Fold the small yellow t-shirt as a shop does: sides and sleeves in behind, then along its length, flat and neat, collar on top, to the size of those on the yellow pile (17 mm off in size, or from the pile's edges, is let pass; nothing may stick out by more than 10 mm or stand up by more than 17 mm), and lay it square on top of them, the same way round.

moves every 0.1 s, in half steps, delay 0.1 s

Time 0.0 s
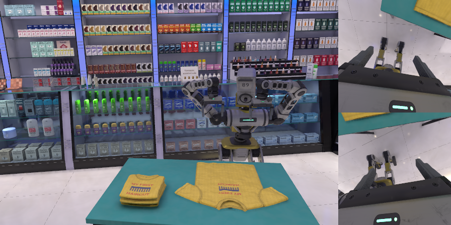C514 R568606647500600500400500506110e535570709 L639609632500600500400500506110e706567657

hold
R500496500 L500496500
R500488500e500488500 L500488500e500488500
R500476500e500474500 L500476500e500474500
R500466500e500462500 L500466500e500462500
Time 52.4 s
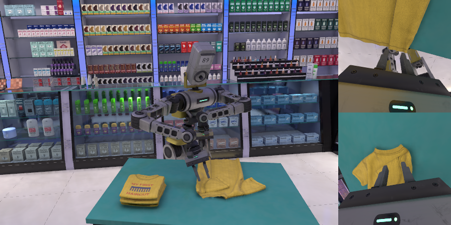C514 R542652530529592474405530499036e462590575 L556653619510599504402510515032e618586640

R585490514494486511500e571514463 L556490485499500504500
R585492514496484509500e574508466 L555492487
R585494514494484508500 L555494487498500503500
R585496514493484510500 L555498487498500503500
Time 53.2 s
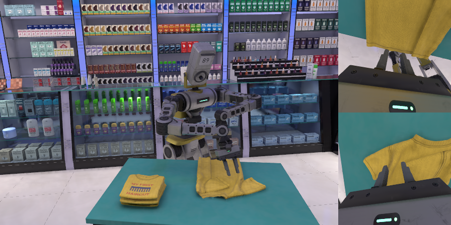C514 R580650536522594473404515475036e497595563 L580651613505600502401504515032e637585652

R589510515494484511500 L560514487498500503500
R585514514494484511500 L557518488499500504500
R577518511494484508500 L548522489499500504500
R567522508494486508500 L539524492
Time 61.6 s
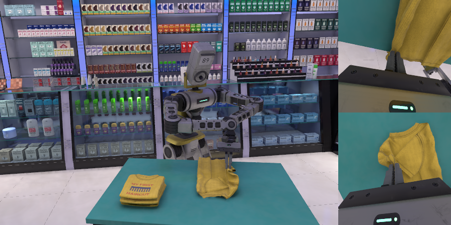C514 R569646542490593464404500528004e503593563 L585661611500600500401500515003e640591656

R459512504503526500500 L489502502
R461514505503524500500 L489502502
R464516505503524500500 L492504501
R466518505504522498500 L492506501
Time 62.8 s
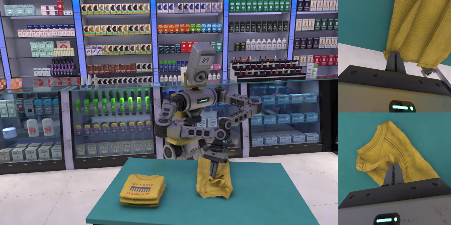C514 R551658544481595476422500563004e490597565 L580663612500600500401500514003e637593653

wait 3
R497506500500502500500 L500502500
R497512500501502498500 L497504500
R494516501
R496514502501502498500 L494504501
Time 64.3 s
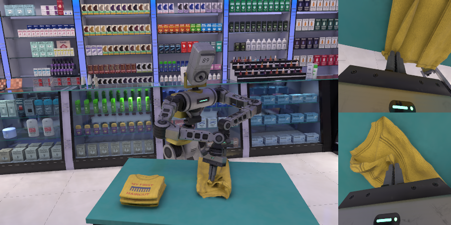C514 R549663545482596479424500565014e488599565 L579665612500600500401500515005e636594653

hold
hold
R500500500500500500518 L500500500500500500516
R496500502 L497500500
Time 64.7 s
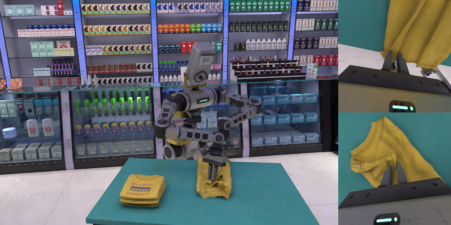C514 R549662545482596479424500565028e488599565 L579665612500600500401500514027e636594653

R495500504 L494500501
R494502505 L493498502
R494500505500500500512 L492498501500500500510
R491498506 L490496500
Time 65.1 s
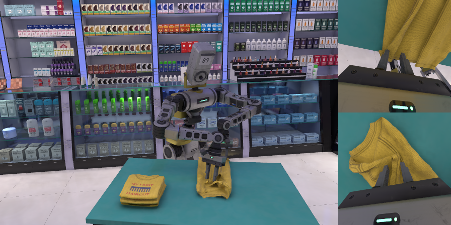C514 R548663546482596479424500565043e487599566 L578664613500600500401500514040e636594653

R488494509 L489492502
R487492510 L486490502
R487492510 L486490502
R487492510 L486492502
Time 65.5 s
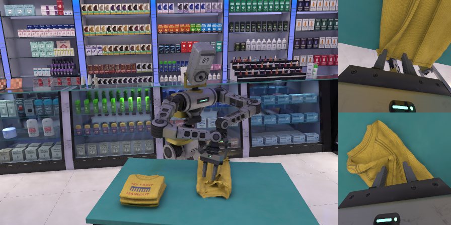C514 R546661548482596479424500565044e485598566 L575663613500600500401500514040e635594651

R490490510 L486490502
R494484505500496500500 L489482502
R499476502500492500500 L494474501
R500472500500490500500 L497470500
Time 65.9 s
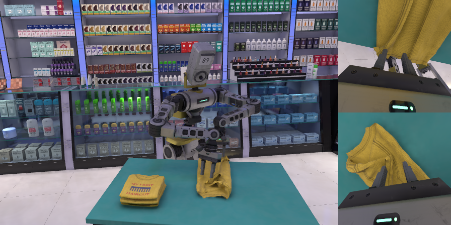C514 R544658549483596479422500562044e482596566 L572659613500600500401500514040e633592650

R501472498500488500500 L499470502
R501472498500488500500 L497470500
R501472498499490502500 L497474500
R500482500 L497484500
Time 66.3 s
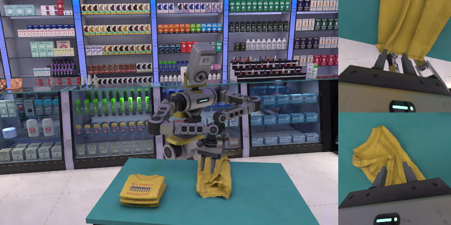C514 R544652549485596477417500556044e481595566 L572653613500600500401500514040e633589650

R502494501500498500500
hold
hold
R508500496500498500482 L511500498500502500460
R519502492497494500500 L524500498
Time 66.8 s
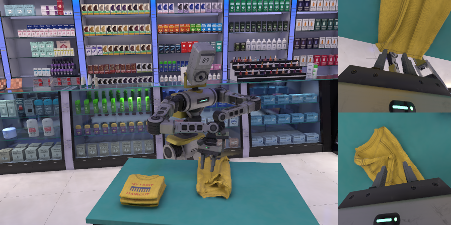C514 R545651549485596477416500555044e481594566 L572652613500600500401500515035e634588650

R530502487496490502500 L536502495
R535500484496488502500 L542504494
R538500483496488502500 L544504495
R538502483494486501500 L542506497
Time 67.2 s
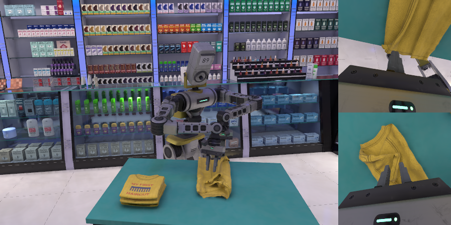C514 R550651546486595474413500549026e486595565 L579652612500600500401500515000e637588653

R535502484493486502500 L540506497
R532504484495486504500 L535508497
R532508484496488502500 L534514498
R531512486494488501500 L531522499
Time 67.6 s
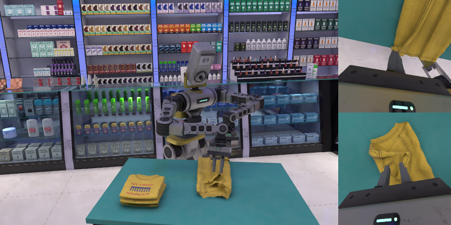C514 R558652542487594468408500539026e495596564 L588654612500600500401500515000e643588658

R528520486494486501500 L527530501
R524528488496486502500 L522536501
R516534489496486502500 L512540504
R507534490494488501500 L505538504
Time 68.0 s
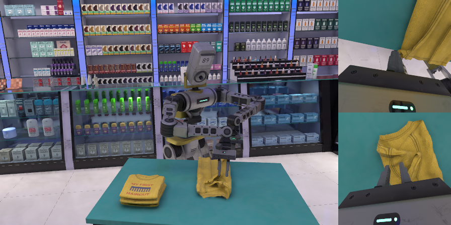C514 R564656540489593464405500530026e499598564 L593661612500600500401500515000e644592661

R502530494494490501500 L499532502
R501524496496492502500 L498524499
R501514496 L496514502
R500504490 L492504504
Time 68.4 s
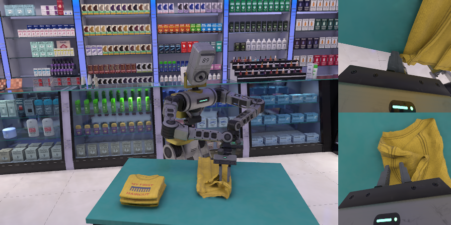C514 R565662538490591461403500524026e499599564 L593667612500600500401500515000e644594661

R499500484 L484500505
R497502480 L478498506
R497504478 L475498506
R497504478 L476498505
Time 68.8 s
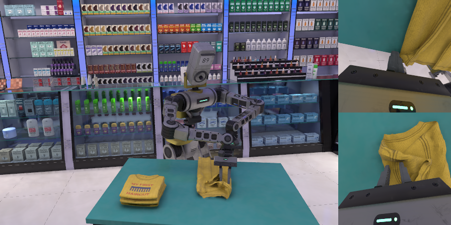C514 R564663535490591460403500523026e499599564 L590667613500600500401500515000e642595659

R500502477 L478498506
R501502478 L477496507
R498504479 L477496507
R498506479 L477496507
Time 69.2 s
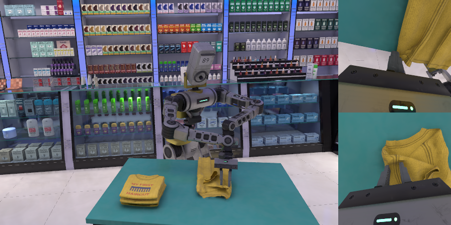C514 R564664531490591460403500523026e500599564 L585667615500600500401500515000e641595658

R500506477 L477498507
R501506478 L475498506
R500504480 L475500506
R500504480 L477500507
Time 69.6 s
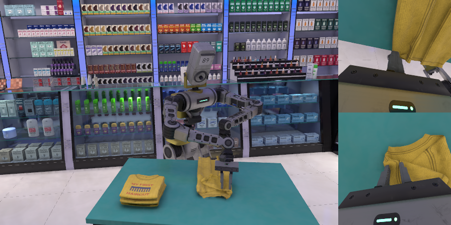C514 R564665526490591460403500524026e501600564 L580666616500600500401500515000e639595655

R500504477 L477500507
R500504477 L478500506
R500502477 L478502506
R501502478 L477502507
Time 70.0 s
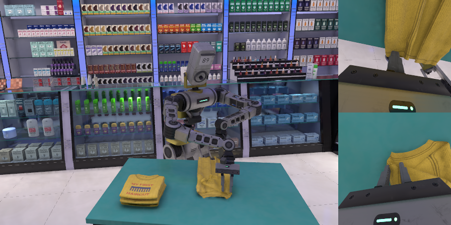C514 R564666521490591460403500523026e502600564 L575666618500600500401500515000e635596653

R500502483 L481502506
R500498487 L488500503
R500484490 L490488503
R500468493 L492472501
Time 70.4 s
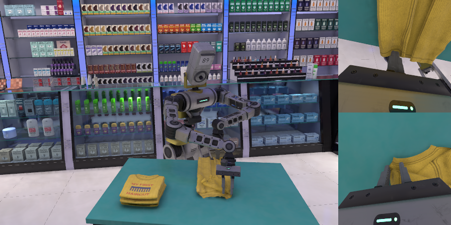C514 R564666517490591460403500524026e503600564 L571666619500600500401500515000e634597652

R500462497 L494466501
R500462500 L500466500
R498464506 L501466498
R498464513 L504466495
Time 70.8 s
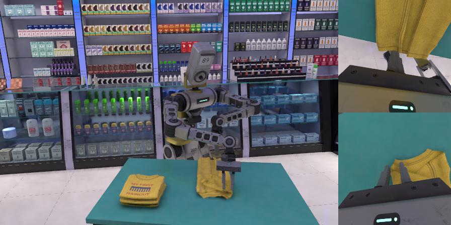C514 R564659517491591460403500523026e503597564 L570660619500600500401500515000e634594651

R496468522 L506466495
R498470526 L506470495
R498482516 L505482496
L501494498
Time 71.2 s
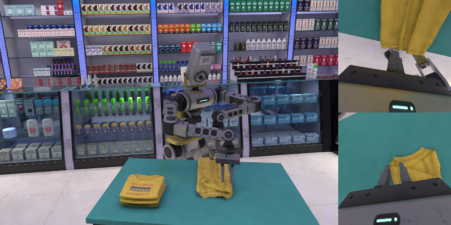C514 R563651521491591460403500523026e500594563 L571653618500600500401500515000e635590651

hold
L500500500
R500500503
L499500502499498502500
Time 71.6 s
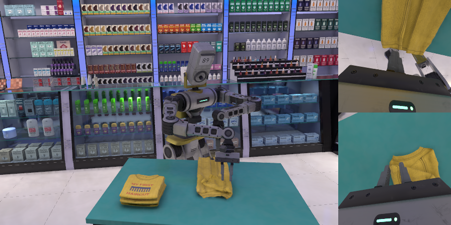C514 R563651521490591460403500523026e500594563 L572652618500600500401500515000e635589651

R500500500 L495500504502496504500
L487502508506496509500
L480502510509494514500e506502505
L475500513510490520500e505504506
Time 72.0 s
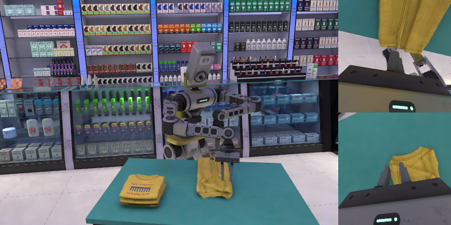C514 R563651521490591460403500523026e500594563 L569652619493600504401493512000e635590652

L468496516512486524500e507506508
L460492517515484529500e508510509
L454486515519480534500e508508509
L449478514521476538500e512506511
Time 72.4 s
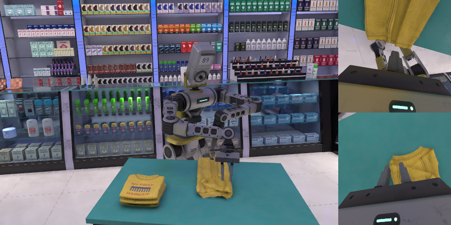C514 R563651521490591460403500523026e500594563 L561650623472595513404472498000e637592653

L446470512523472543500e512512514
L445462503525468547500e514512515
L445452493528462549500e514516518
L449440481531458551500e514516518
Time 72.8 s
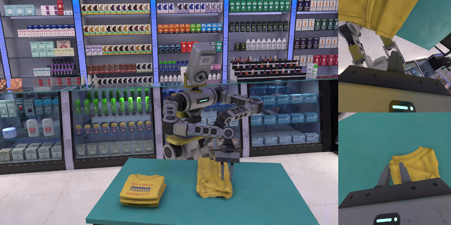C514 R563651521490591460403500523026e500594563 L549642623439577518422446469000e640594657

L454430468532454554500e514518521
L466424452533448555500e516516522
L481420436536444555500e514514521
L502422418541440556500e515518524
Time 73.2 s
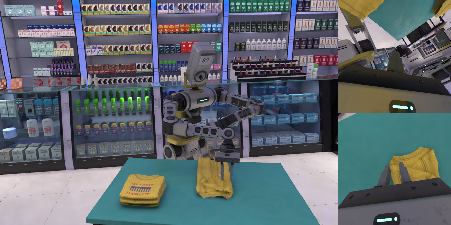C514 R563651521490591460403500523026e500594563 L541626614410543504466436431000e643597661

L521424406543436555500e515520526
L545434394546432555500e513520525
L569448386547430553500e514520528
L593466384550430553500e514522531
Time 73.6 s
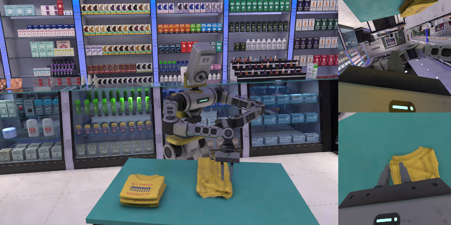C514 R563651521490591460403500523026e500594563 L548613595405513472520457412000e646600665

L614488389555428554500e514518531
L631512396559428552500e513518530
L647536408561428549500e513516530
L664552419564426551500
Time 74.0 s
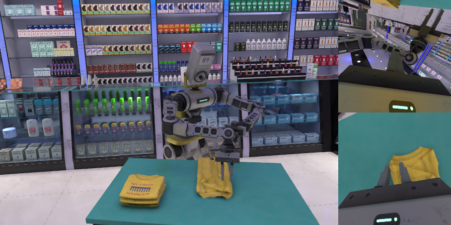C514 R563651521490591460403500523026e500594563 L578614569435503424575517436000e649604673

L687562428567420554500
L701562444569416555500e509494514
L699562470566416555500
L684564499562420557500
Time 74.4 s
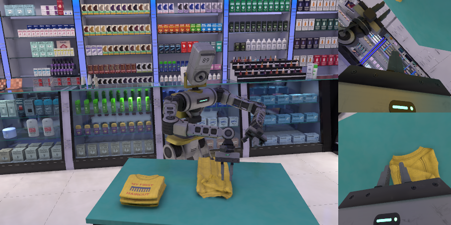C514 R563651521490591460403500523026e500594563 L619627557481530407576565506000e652603677

L663564526558422556500
L638560547555426557500e507492510
L611556562551432556500
L584550571547438553500
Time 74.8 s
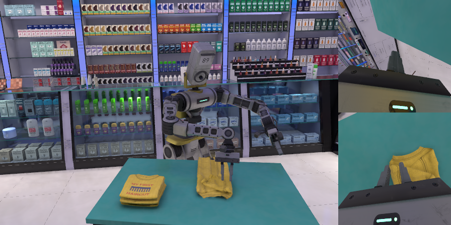C514 R563651521490591460403500523026e500594563 L649641566508565424524572565000e653601679

L562540574545444549500
L542532577544450548500
L526522575539454547500
L514514571536460542500
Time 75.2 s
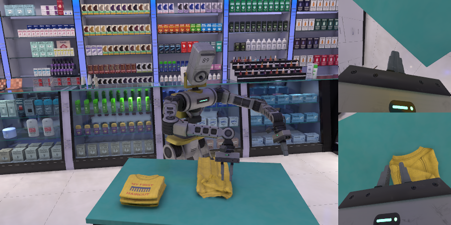C514 R563651521490591460403500523026e500594563 L659647580506586449478551583000e654599680

L505506564531466539500
L498500556529472535500
L494494548524478531500
L491492541521482526500
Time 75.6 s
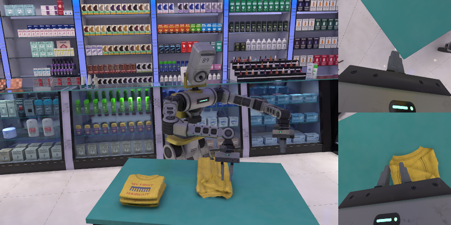C514 R563651521490591460403500523026e500594563 L659648594488595471445518582000e655598682

L492492534519484522500
L492492527514488518500
L494494518510494513500
L496496512507496508500
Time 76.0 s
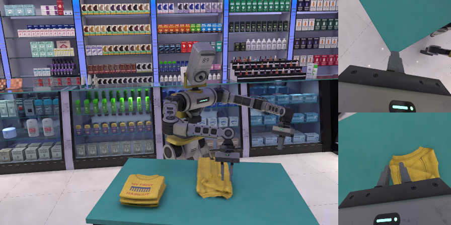C514 R563651521490591460403500523026e500594563 L658646600478595479437503577000e656597682

L498498503
hold
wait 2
R502500501501500498500
R508502506502500497500
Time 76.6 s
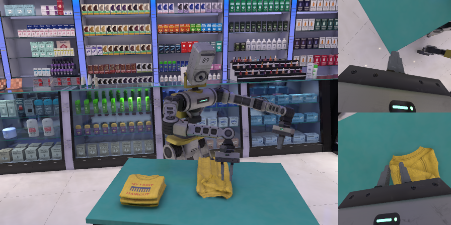C514 R563651521490591460403500523026e500594563 L657646601476595480436500577000e656597682

R517506510505500494500
R528508519508500486500e506498499
R539510525512500481500e506494499
R549510535517502478500e511494498
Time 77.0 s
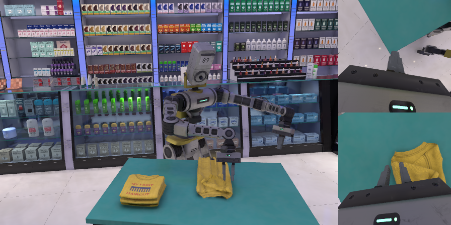C514 R567652524496593464403505524026e500594563 L657646601476595480436500577000e656597682

R560510543521504473500e513502500
R571506552524506468500e512506501
R580502560528506463500e516500499
R589496568532508461500e517500500
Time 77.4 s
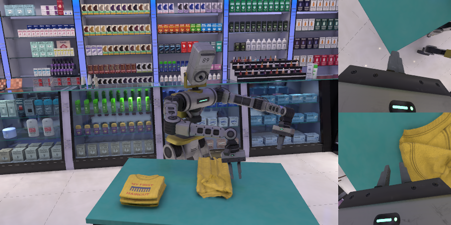C514 R579654533513596477406520528026e503594563 L657646601476595480436500577000e656597682

R596484572537512458500e519506502
R601474579543516457500e520506503
R602462580547520455500e522500501
R607448581553524453500e523502503
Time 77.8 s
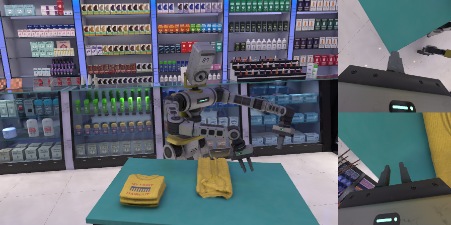C514 R600651548541591500418537544026e507594563 L657646601476595480436500577000e656597682

R606434575558528453500e525506504
R605420567562532454500e525502504
R601410556568536456500e526504505
R594402541573538457500e526502505
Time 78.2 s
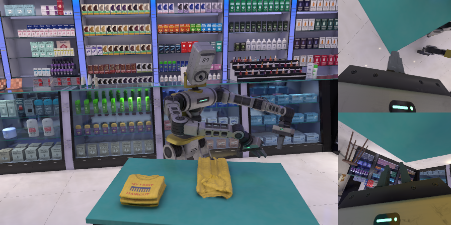C514 R625635565575562523447533578026e514595564 L657646601476595480436500577000e656597682

R586398525579542459500e528504506
R578402504582546464500e527508508
R568408486586548470500e531508509
R559422469588550474500e531504509
